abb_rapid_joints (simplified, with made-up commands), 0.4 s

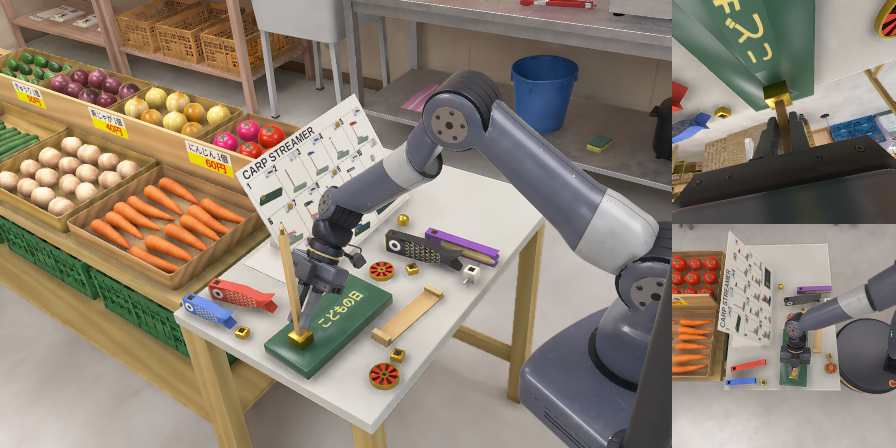R joints -27 62 68 51 55 -113, 503 387 85, -19 61 -76, -96 -29 0, 17. Torso joints 487. Base. Camera -344 717 948, 72 -37 -59, -51 -85 -10
MoveAbsJ [-27.2,62.3,68.1,51.3,54.5,-112.8], v10, fine, tool0;
g_MoveTo 17.2;
Set_torso [487.1];
Set_base [0.0,0.0,0.0];

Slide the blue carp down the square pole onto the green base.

MoveAbsJ [-27.0,61.9,68.4,51.1,54.7,-112.8], v10, fine, tool0;
g_MoveTo 27.0;
